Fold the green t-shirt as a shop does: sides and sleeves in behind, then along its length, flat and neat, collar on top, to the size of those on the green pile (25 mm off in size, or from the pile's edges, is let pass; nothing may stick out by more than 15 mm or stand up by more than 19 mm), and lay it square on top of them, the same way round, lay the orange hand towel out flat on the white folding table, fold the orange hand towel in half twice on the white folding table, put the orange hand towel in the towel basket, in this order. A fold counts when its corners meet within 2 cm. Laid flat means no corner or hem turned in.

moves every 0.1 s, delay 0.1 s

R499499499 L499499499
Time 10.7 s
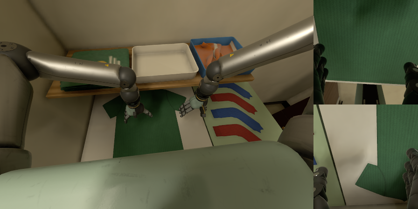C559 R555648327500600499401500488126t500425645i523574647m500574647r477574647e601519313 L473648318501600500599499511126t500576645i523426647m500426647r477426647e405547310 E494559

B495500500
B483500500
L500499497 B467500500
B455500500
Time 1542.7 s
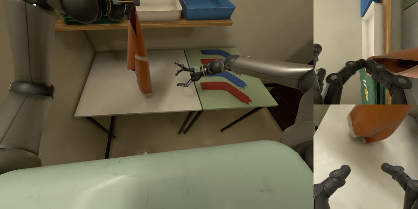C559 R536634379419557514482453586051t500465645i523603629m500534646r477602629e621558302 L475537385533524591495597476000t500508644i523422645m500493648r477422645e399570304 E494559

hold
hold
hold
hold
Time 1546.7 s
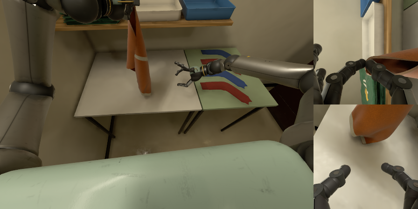C559 R536634379419557514482453586051t500465645i523603629m500534646r477602629e621558302 L475537385533524591495597476000t500508644i523422645m500493648r477422645e399570304 E494559

hold
hold
hold
hold
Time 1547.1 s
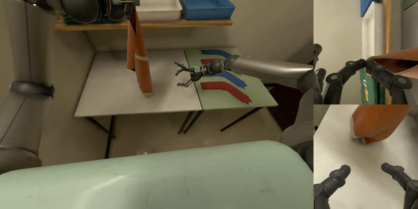C559 R536634379419557514482453586051t500465645i523603629m500534646r477602629e621558302 L475537385533524591495597476000t500508644i523422645m500493648r477422645e399570304 E494559

hold
hold
hold
hold
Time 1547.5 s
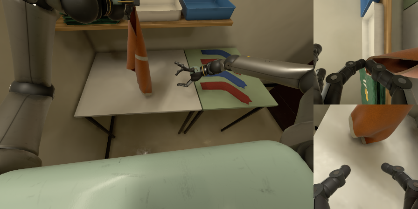C559 R536634379419557514482453586051t500465645i523603629m500534646r477602629e621558302 L475537385533524591495597476000t500508644i523422645m500493648r477422645e399570304 E494559

hold
hold
hold
hold
R499498499499500501500 L500492496500503500500e491490498
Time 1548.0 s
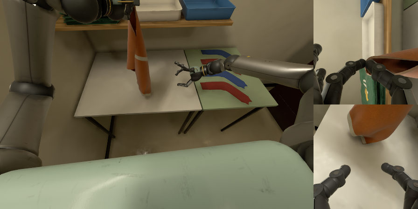C559 R536634379419557514482453586051t500465645i523603629m500534646r477602629e621558302 L475537385533524591495597476000t500508644i523422645m500493648r477422645e399570304 E494559

R500497499 L501486495500507500500e485483496
R500496499499500501500 L501483495500508500500e488485497
R500496499498500501500 L501484495500508499500
R500498499498500501500 L501486495500508499500
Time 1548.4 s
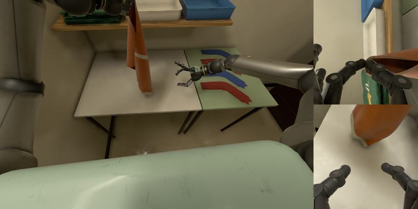C559 R536633380418556513483454587051t500465645i523603629m500534646r477602629e621558302 L476532384540524588493597477000t500508644i523422645m500493648r477422645e395565303 E494559

R500500500498500501500 L501489495500508500500t500469479
R500501499498500501500 L501493495500508500500
R499500499498500502500 L501496494500509500500
R499500499497500502500 L500498494500509500500
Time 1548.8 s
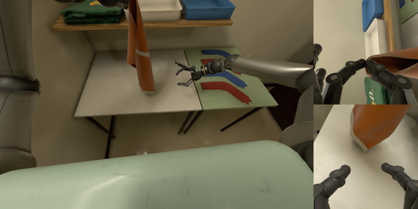C559 R536633380417555511484457589051t500465645i523603629m500534646r477602629e620558303 L477528382552524582490597478000t500508644i523422645m500493648r477422645e393564302 E494559

R498500499497500502500 L500498495500509499500
R498500499497501502500 L501498495500509499500
R499500499497501502500 L502498494501510500500
R499500500497500502500 L501498494501510500500
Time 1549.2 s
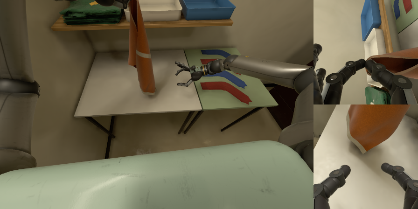C559 R536634380415553509486461591051t500465645i523603629m500534646r477602629e619560304 L478527380563524574487597479000t500508644i523422645m500493648r477422645e392565301 E494559

R498500500497500502500 L501498494500510500500
R498500499496500503500 L501498494500511500500
R498500499496500503500 L501498494500511500500
R499501499497500502500 L502499493500511500500
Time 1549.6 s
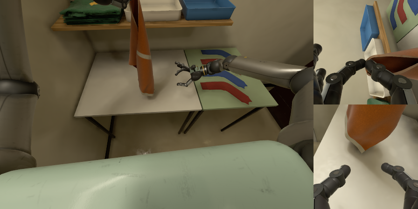C559 R535634380414550507487465593051t500465645i523603629m500534646r477602629e618561305 L479527378572524565484597482000t500508644i523422645m500493648r477422645e392566301 E494559

R498500499497501502500 L502498493500511500500
R498500500496501503500 L502498493500511499500
R498500500496500503500 L502498493500511499500e498494500
R498500499497500503500 L502498494500511500500e495489499
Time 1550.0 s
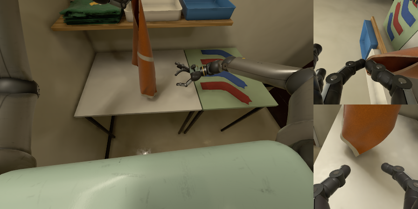C559 R535635380412547504489470595051t500465645i523603629m500534646r477602629e616563306 L480526375583524551482597485000t500508644i523422645m500493648r477422645e392564301 E494559

R498500499497500503500 L501498494500511500500e497487501
R498500499496500502500 L502498493500511500500e498488501
R498499499496500502500 L502498493500511500500e498488500
R498500499497501503500 L501498494500511500500e501488502
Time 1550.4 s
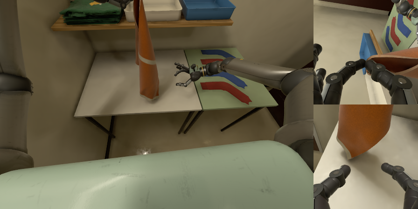C559 R534635380410544502490475596051t500465645i523603629m500534646r477602629e615565307 L482526373590524536479597488000t500507644i523422645m500493648r477422645e390559300 E494559

R497500499497501503500 L501498494500511500500e503488503
R497500499496500502500 L503498493500510500500e503488503
R498500499496500502500 L503498493500510500500e502485503
R498500499497500502500 L502499494500510500500e503484502
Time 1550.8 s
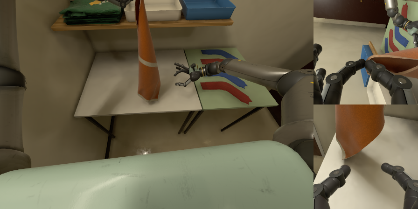C559 R533635380409540500491479597051t500465645i523603629m500534646r477602629e614566307 L483525371594524523477597491000t500507644i523422645m500493648r477422645e390555301 E494559

R498500499497500502500 L501498494500510499500e501483502
R497499499497500503500 L502499493500509500500e502484503
R498500499497501502500 L501500494500509500500e505485504
R498499500498501502500 L503497494500509500500e507482504
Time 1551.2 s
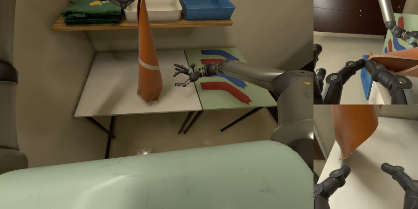C559 R532636381407537498492485599051t500465645i523603629m500534646r477602629e612569308 L484526368597524508476597495000t500507644i523422645m500493648r477422645e391547302 E494559

R498501499497500502500 L502498494500508500500e506484504
R497500499497500502500 L502498494500508500500e507483504
R497498499498500502500 L502499494500508500500e508481503
R497499498498500502500 L502499494500508500500
